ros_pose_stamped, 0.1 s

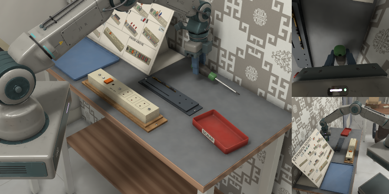R 602 394 46, 6 -5 -100, 60 80 0, 32. Base. Camera 434 -976 951, -1 80 -60, 100 1 -1
pose: {position: {x: 0.6016, y: 0.3936, z: 0.0460}, orientation: {x: 0.318, y: 0.947, z: -0.012, w: 0.038}}
gripper: {position: 0.0319}
base: {forward: 0.0000, left: 0.0000, turn_left: 0.000}

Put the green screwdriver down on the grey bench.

pose: {position: {x: 0.5983, y: 0.3963, z: 0.0250}, orientation: {x: 0.318, y: 0.948, z: -0.003, w: 0.007}}
gripper: {position: 0.0289}
